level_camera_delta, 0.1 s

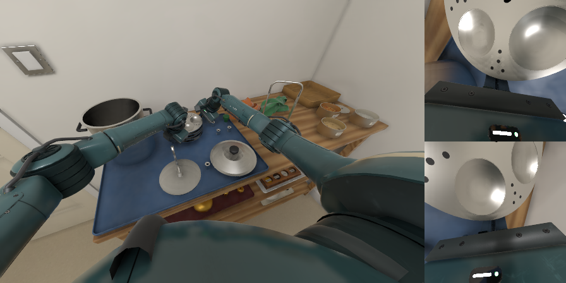R -74 454 613, -53 82 24, -63 -57 53, 4. L -180 453 466, -28 90 33, 78 42 -46, 3. Base. Camera 479, 0 70 71, 100 0 0

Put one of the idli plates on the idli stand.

R495500494499499501503 L505499504501501499504 B500500500
